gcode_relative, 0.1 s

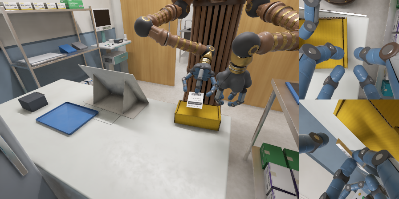R 617 -12 157, 84 -6 -54, 4 100 -5, 100, tips 0 -60 179, 18 3 181, 0 60 179, 4 1 171. L 676 131 166, -32 -1 -95, -70 68 23, 31, tips 0 25 179, 25 0 179, 0 -25 178, -25 0 179. Base. Camera 1375 43 549, -78 -35 -52, -38 92 -4

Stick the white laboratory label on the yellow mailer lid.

T1 G91 G1 X1.3 Y-0.2 Z-7.9 A-0.1 B-0.7 C0.2 S99.2
T2 G91 G1 X7.1 Y-16.0 Z-4.5 A-0.1 B1.3 C0.2 S31.0
